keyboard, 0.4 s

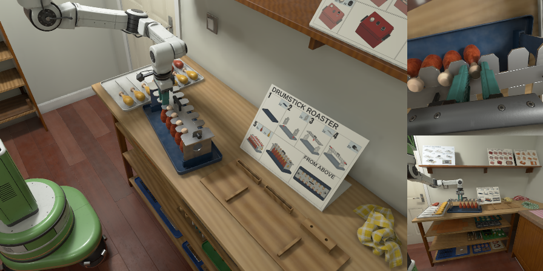R -166 839 1115, -4 100 7, -43 -8 90, 23. Base. Camera 1905, 0 68 73, 100 0 0

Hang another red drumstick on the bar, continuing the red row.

> f1 w1 z15
